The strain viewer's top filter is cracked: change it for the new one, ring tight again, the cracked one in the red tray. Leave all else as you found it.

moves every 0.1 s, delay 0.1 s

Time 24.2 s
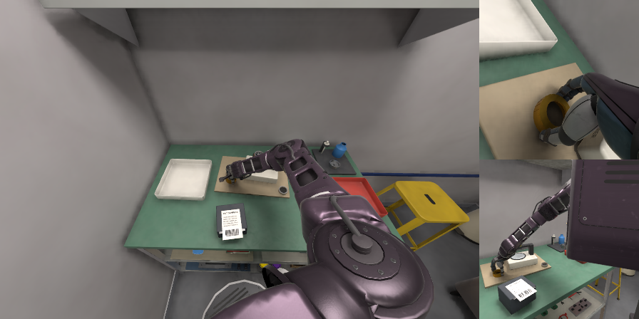C547 R489671378500600500467500594051t513507604i519571605m505571605r491536547l482535542e539581329 E467547

hold
R500500499t500515499i499493500m500493499
Rt500501500i500500501m500499500
Rt500498500i500502500m500502500
Rt500496500i500504500m500504500
Rt500490500i500510500m500510500r500500501l500500501
Rt500488500i500512500m500512500r501497503l501498503
Rt500493500i500506500m500506500r500498505l500499503
Rt500499500r500499503l501498505
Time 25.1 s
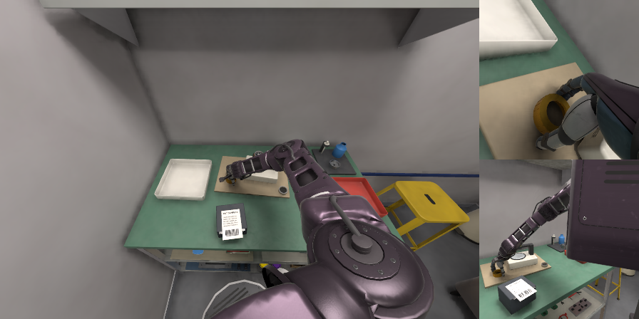C547 R489671378500600500467500594076t513495605i520584606m505583605r492534549l482534544e539581329 E467547

Rr500500502l500500503
Rr500501503l500500502
R500498499l500500501
R500496499t499501500r500500503l500500501
R500492499
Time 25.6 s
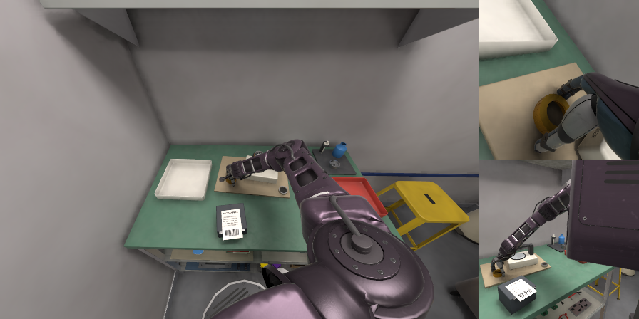C547 R489671378500600500467500594074t513496605i519583606m505583605r492535554l482534548e539581329 E467547

R500488499l500500501
R500479499
R499467498
R500453499500501500500
R502441500
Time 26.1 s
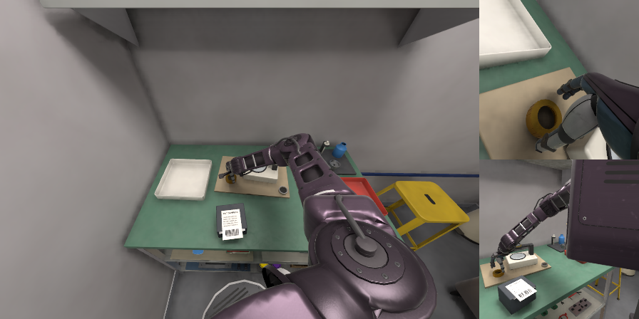C547 R489660378500600500467500594073t512496605i519583606m505583605r492534555l482534549e545573331 E467547

R510436503500502500500e527459502
R522438507500505500500e531462498
R537452513499508500500e532470494
R550470518499510500500
R557485521500512500500
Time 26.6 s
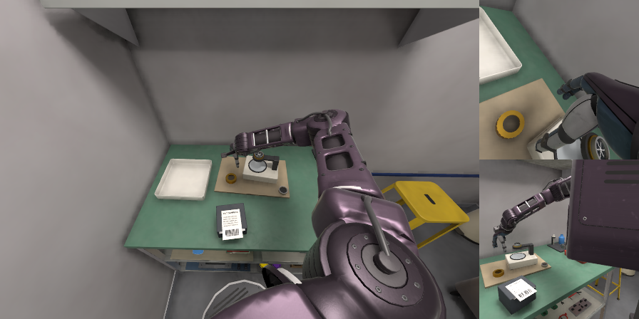C547 R500633382500600500475500597073t512496605i519583606m505583605r492534555l482534549e560557330 E467547

R557496521500512500500
R547502518500510500500
R534506512500507499500
R520506507500505499500
R509504502
